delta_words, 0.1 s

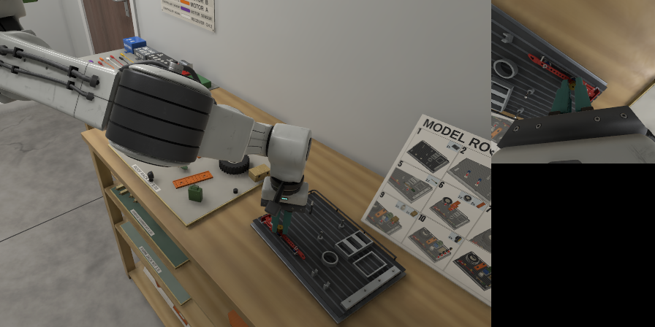R 100 594 550, 0 100 -1, -98 0 20, 13. Base. Camera 649, 2 60 80, 100 -3 0

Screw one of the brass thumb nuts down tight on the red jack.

R left 1 away 1 cw 30 close 13 B500500500
